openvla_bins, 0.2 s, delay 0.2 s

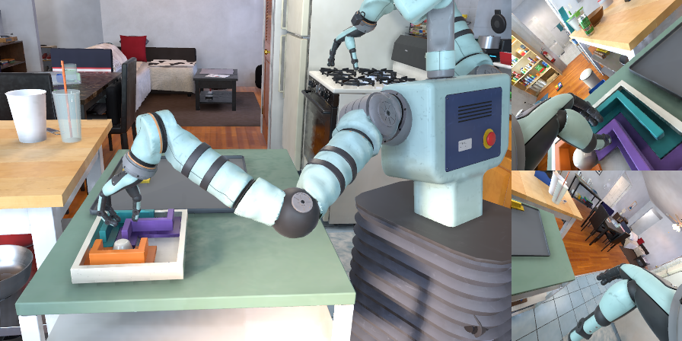R 245 -298 1281, -2 94 34, -57 -29 77, 81, tips 13 -10 103, 18 89 104, 3 90 105. L -262 94 915, 8 88 46, 99 -13 8, 24, tips 12 -22 105, 17 -56 105, 4 -60 105. Base. Camera 1345, 2 -94 -34

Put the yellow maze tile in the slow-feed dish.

128 128 128 128 128 128 255 128 128 128 128 128 128 128 128 128 129 113 123 120 127 135 110 128 130 128 128 126 129 128 129 128 128 128 128
